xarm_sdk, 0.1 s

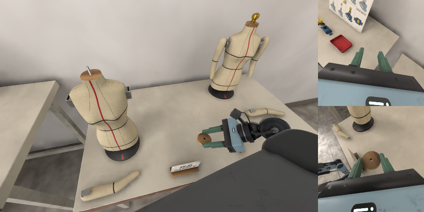R 348 -292 139, 44 65 -62, 83 -56 0, 49. L 546 416 362, 76 33 -56, 39 -92 -2, 42. Base. Head -22 48. Camera 190 -29 602, 62 -25 -74, -37 -93 0
right.set_servo_cartesian([348.2, -291.9, 139.2, -179.6, -51.7, 55.5])
right.set_gripper_position(380)
left.set_servo_cartesian([546.4, 415.9, 362.2, -177.6, -56.2, 20.9])
left.set_gripper_position(322)
base.move(0.0, 0.0, 0.0)
head.move(-21.8, 48.0)

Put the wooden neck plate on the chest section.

right.set_servo_cartesian([376.5, -265.6, 180.2, -179.6, -51.7, 58.5])
right.set_gripper_position(304)
left.set_servo_cartesian([546.3, 416.2, 361.6, -177.6, -56.2, 20.9])
base.move(0.0, -0.1, 0.0)
head.move(-21.7, 48.0)
